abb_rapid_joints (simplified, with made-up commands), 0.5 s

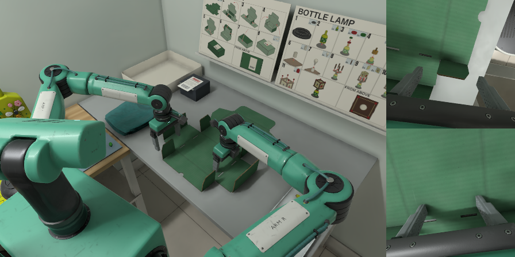R joints 93 26 -99 94 94 -74 -12, 600 -44 16, 3 14 -99, 98 -18 0, 90. L joints 107 43 -105 112 100 -81 -32, 529 175 81, 0 -1 -100, -99 16 0, 100. Torso joints 446. Base. Camera -18 -377 837, 58 45 -67, 57 -82 -5
T_ROB_R: MoveAbsJ [93.3,25.7,-99.3,94.4,93.9,-74.0,-11.6], v10, fine, tool0;
T_ROB_R: g_MoveTo 89.9;
T_ROB_L: MoveAbsJ [106.6,42.6,-105.3,112.0,100.0,-81.4,-32.2], v10, fine, tool0;
T_ROB_L: g_MoveTo 99.6;
Set_torso [446.0];
Set_base [0.0,0.0,0.0];

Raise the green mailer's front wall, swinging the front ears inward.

T_ROB_R: MoveAbsJ [92.2,25.6,-100.0,94.4,92.7,-72.7,-11.0], v20, fine, tool0;
T_ROB_R: g_MoveTo 90.0;
T_ROB_L: MoveAbsJ [105.0,42.6,-105.9,112.2,97.9,-80.2,-33.9], v40, fine, tool0;
Set_torso [445.0];
